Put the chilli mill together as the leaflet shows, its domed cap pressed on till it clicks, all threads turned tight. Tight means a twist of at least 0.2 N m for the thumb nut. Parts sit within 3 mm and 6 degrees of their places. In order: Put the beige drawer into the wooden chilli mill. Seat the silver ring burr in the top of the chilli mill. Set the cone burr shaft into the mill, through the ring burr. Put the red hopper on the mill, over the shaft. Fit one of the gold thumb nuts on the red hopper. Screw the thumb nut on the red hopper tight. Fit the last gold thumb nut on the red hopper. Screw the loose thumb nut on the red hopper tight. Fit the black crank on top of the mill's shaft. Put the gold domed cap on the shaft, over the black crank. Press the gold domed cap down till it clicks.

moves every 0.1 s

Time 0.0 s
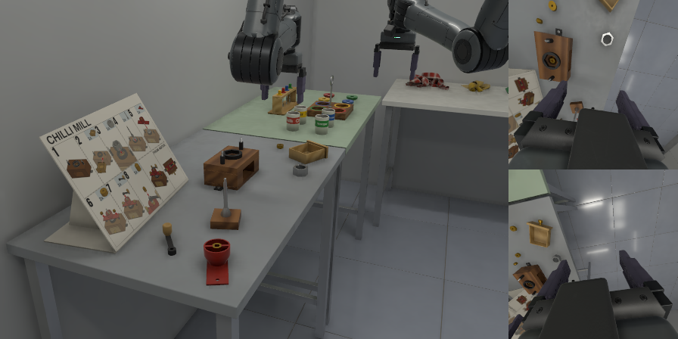C522 R603570597500600500592500462094e624537512 L519582572500600500592500462094e501538484

hold
B500500502
B502499507
B504498514
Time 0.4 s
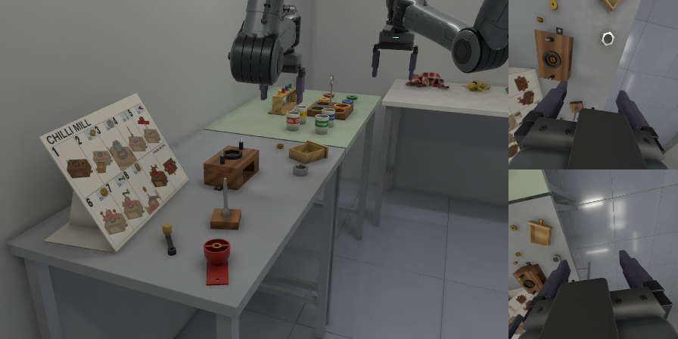C522 R602570598500600500593500463094e624537513 L518582571500600500593500463094e501538484

B505497521
B507496527
B508495534
B510494541
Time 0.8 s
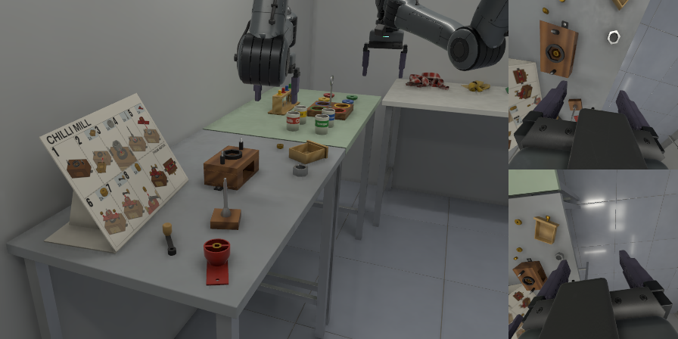C522 R596570602500600500596500470094e625537520 L514582569500600500595500470094e504538481

B512493546
B513492552
B514492557
B516492562
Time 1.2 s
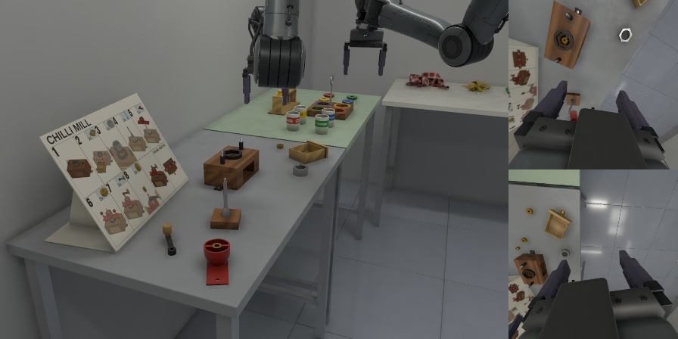C522 R583570609500600500599500486094e624537532 L507582564500600500599500485094e511538475

B517491566
B518490571
B519490574
B520489577
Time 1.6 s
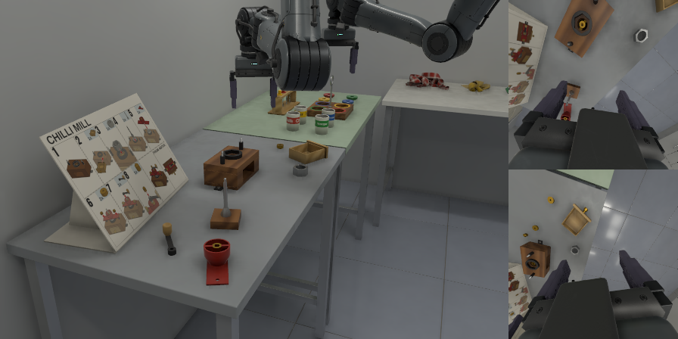C522 R560570616500600500599500510094e619537549 L498582554500600500600500510094e521538469

B520489579
B520489581
B521489583
B521489583
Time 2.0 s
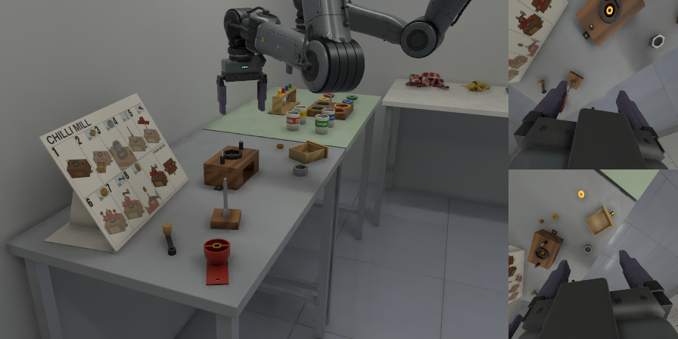C522 R535570617500600500594500535094e610537567 L491582541500600500594500535094e535538465

B521489583
B521489582
B521489581
B521489580
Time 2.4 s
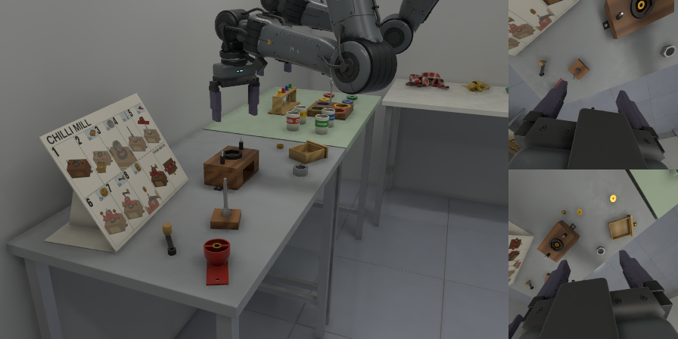C522 R512570612500600500582500557094e596537582 L487582528500600500582500557094e549538465

B520489578
B519490575
B518491572
B517491568
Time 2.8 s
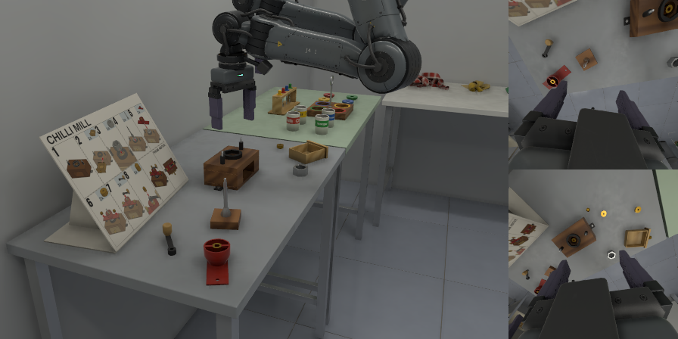C522 R491570602500600500567500574094e580537593 L487581514500600500567500574094e562538467

B516491564
B515491559
B514492553
B512493548
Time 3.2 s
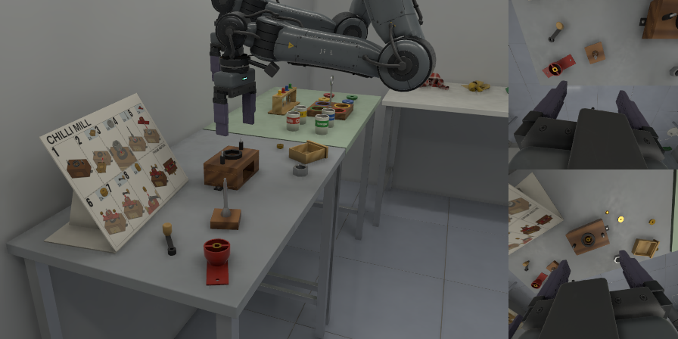C522 R478570592500600500553500585094e566537598 L489582505500600500553500585094e571538472

B510494542
B509495537
B508496530
B506497523
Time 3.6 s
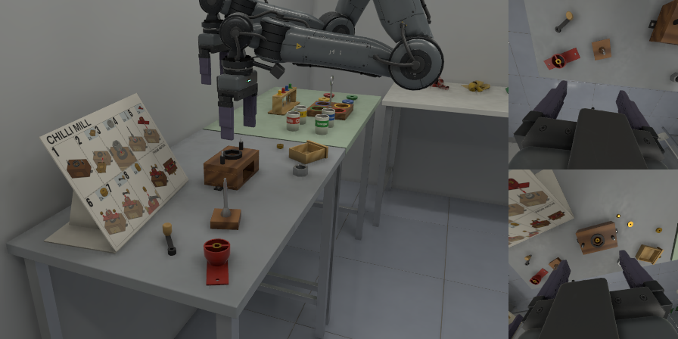C522 R471570585500600500544500590094e557537600 L491582499500600500545500590094e577538475

B504497516
B502498510
hold
hold
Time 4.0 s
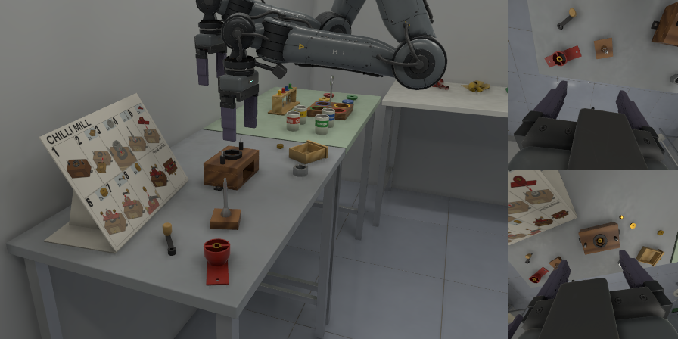C522 R469570583500600500541500591094e555537601 L492582498500600500542500591094e578538476

hold
hold
R510507506500496500460 L496511505500500500460
R522515513500492500460 L492523510500500500460
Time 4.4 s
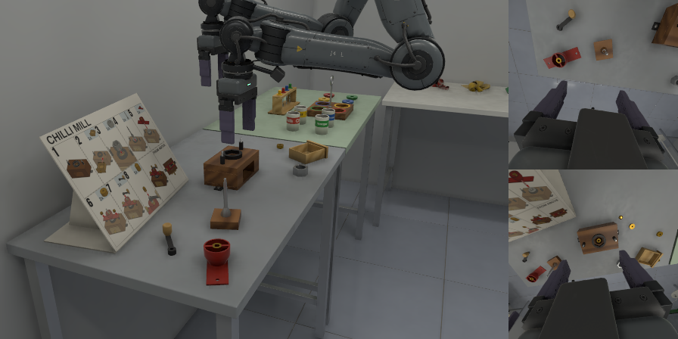C522 R472572584500600500538500593094e557538601 L490585499500600500542500591094e578539476

R534523521500489500460 L489535516500500500460
R540528525500486500500e547517504 L486543519
R544531528500484500460e553515498 L485546520500500500460
R546532528500483500470e553511496 L486544520500500500468
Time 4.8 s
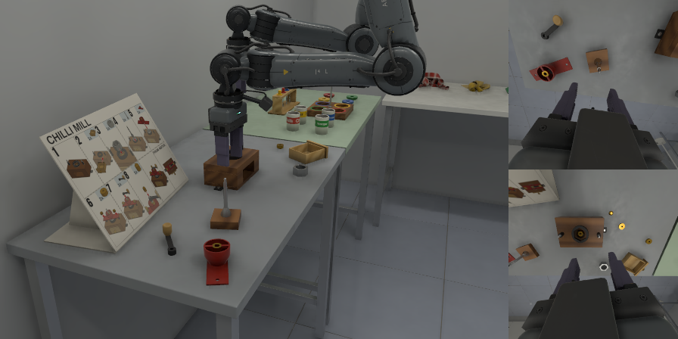C522 R490585596499600500516500599054e576545603 L484604507501600500542500591050e571542480

R546532528500483500500e551507497 L489533515
R546532528500484499500 L492521510
R546532528500484499500 L496510505
R546532528500483500500
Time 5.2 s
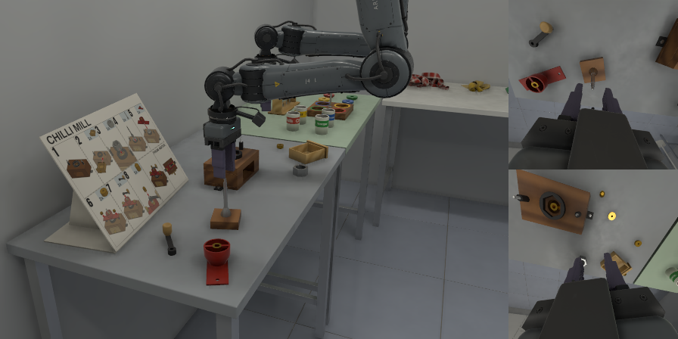C522 R510599608500600500491501600040e598547601 L481612511500600500542500591040e566544484

R547532528501483500500 L501500499
R546532528501484500500 L501500499
R545531529500484500500
R546531528500484500500
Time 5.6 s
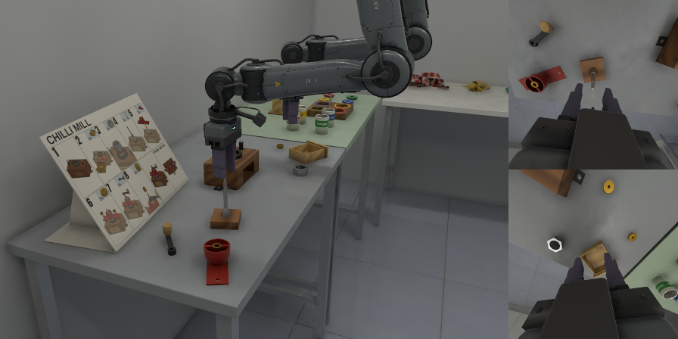C522 R528611619500600500469500595040e615544598 L481612511500600500542500591040e566544484

R546532528500483500500
R546532529500483500500
R544530527500485500500
R540527525501486500500
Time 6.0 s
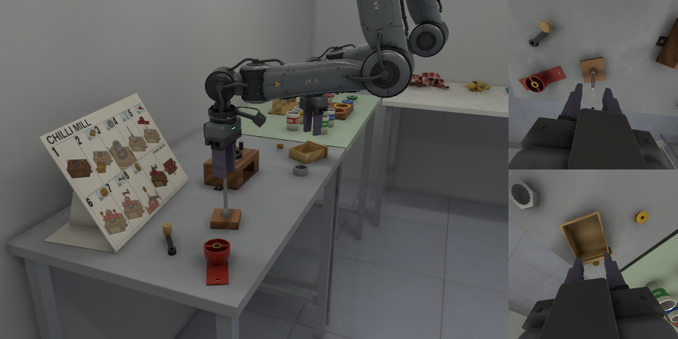C522 R551627633500600500444500583040e625541597 L481612511500600500542500591040e566544484

R531521519501489500500
R521514513500492500500
R509507506
hold
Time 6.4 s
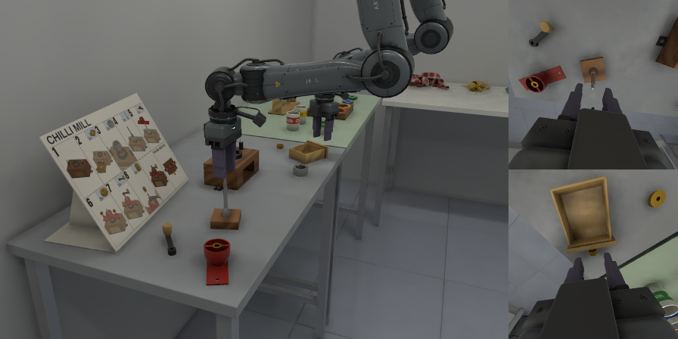C522 R558632638500600500436500577040e630539602 L481612511500600500542500591040e566544484

R500500500
hold
R500501500
R499509499
R498517500
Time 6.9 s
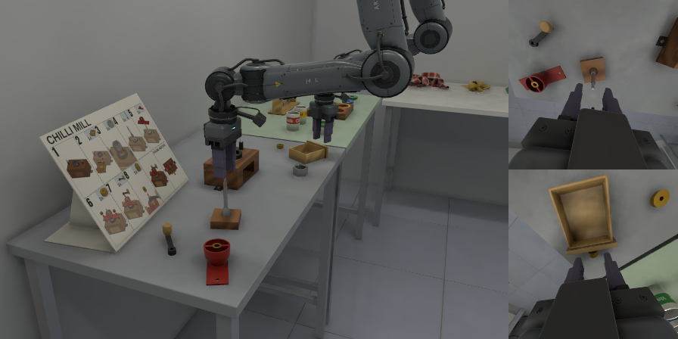C522 R558635637500600500436500577040e630539603 L481612511500600500542500591040e566544484

R499520500
R499520500500499500500
R500518500
R500514500
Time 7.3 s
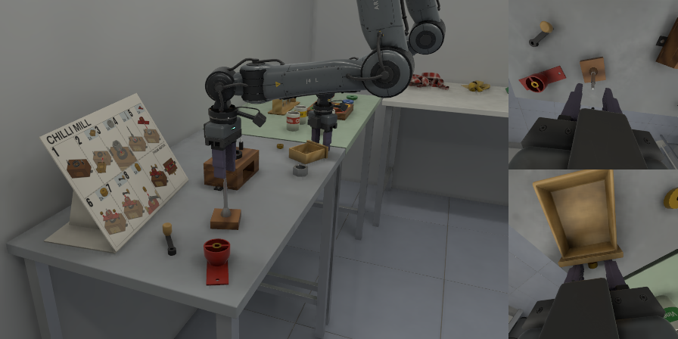C522 R558643638500600500435500576040e627540608 L481612511500600500542500591040e566544484

R500508500
hold
R500500500
R500500500500500500460
hold
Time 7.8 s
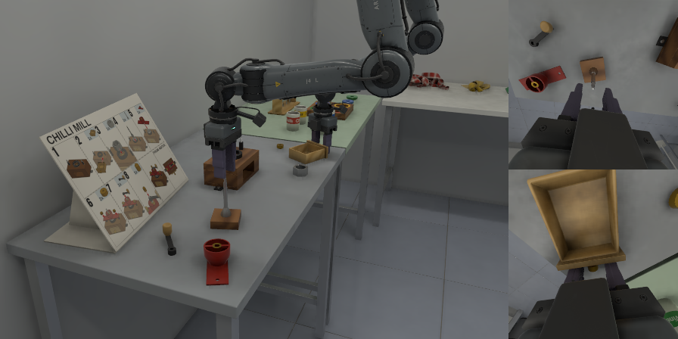C522 R558644638500600500435500576040e627541608 L481612511500600500542500591040e566544484

hold
hold
hold
hold
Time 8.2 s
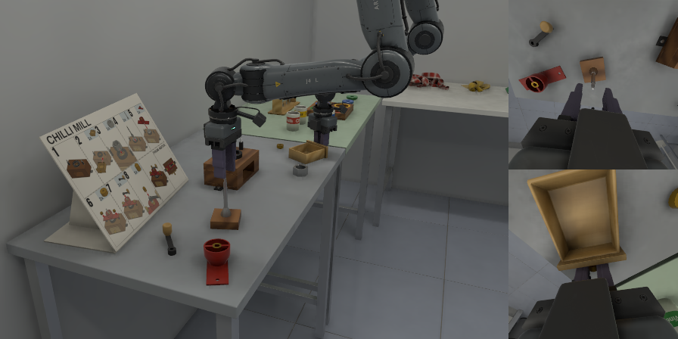C522 R558644638500600500435500576017e627541609 L481612511500600500542500591040e566544484

hold
hold
R497491493500503500500
R493483484500507500500
R486480468500514500500
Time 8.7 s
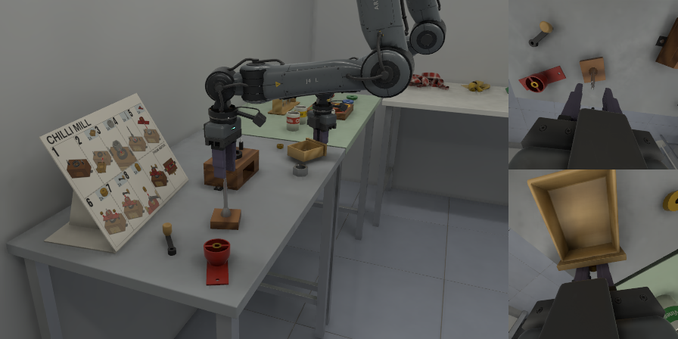C522 R556641634500600500439500580016e628540606 L481612511500600500542500591040e566544484

R479479456500519500500
R476478448500522500500
R476478447500523500500
R475478447500523500500
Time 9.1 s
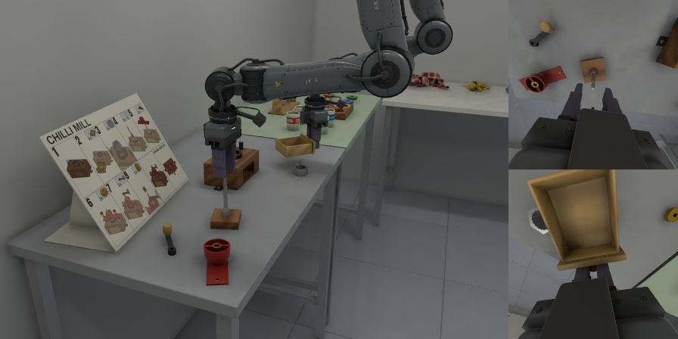C522 R547631613500600500468500595016e629540599 L481612511500600500542500591040e566544484

R475478447500523501500
R475477447499523501500
R476478447499523500500
R475479446500523500500
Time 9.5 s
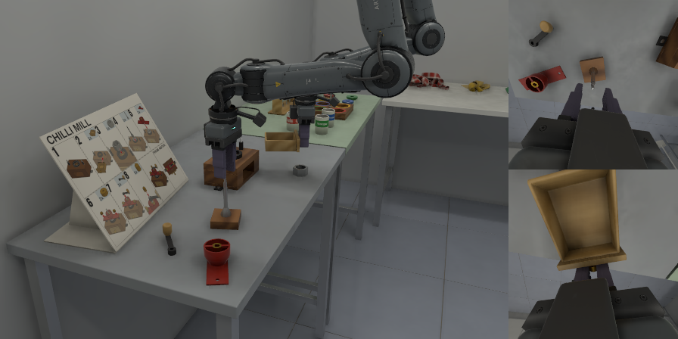C522 R536621590500600500503500600016e621543604 L482612511500600500542500591040e566544484

R476484447500523500500
R478502451499521500500
R481523458499518500500
R488541474500511500500
